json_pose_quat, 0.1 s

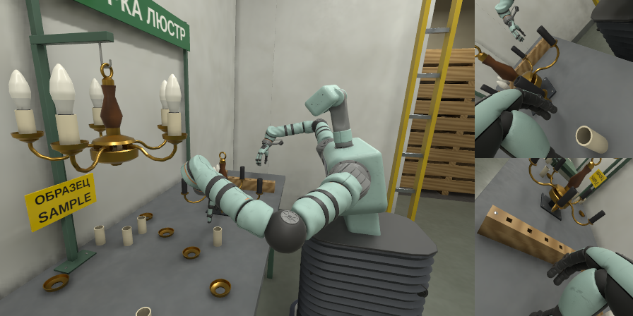R 462 -439 121, 0 0 -100, 50 87 0, 46, tips 13 10 105, 20 68 105, 5 68 106. L 505 286 127, -1 -1 -100, -2 100 -1, 74, tips 13 4 104, 20 -82 105, 6 -82 105. Base. Camera 246 972 498, 25 -94 -24, -96 -26 2
{"right": {"position": [0.462, -0.439, 0.121], "rotation": [0.000, 0.257, 0.966, -0.002], "gripper": 0.046, "thumb": [0.013, 0.010, 0.105], "index": [0.020, 0.068, 0.105], "middle": [0.005, 0.068, 0.106]}, "left": {"position": [0.505, 0.286, 0.127], "rotation": [0.003, 0.009, -1.000, 0.006], "gripper": 0.074, "thumb": [0.013, 0.004, 0.104], "index": [0.020, -0.082, 0.105], "middle": [0.006, -0.082, 0.105]}, "base": [0.000, 0.000, 0.000]}

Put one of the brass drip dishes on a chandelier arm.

{"right": {"thumb": [0.012, 0.009, 0.105], "middle": [0.005, 0.069, 0.106]}, "left": {"position": [0.530, 0.318, 0.093], "rotation": [0.001, 0.018, -1.000, 0.001], "gripper": 0.073, "thumb": [0.013, 0.003, 0.104]}}
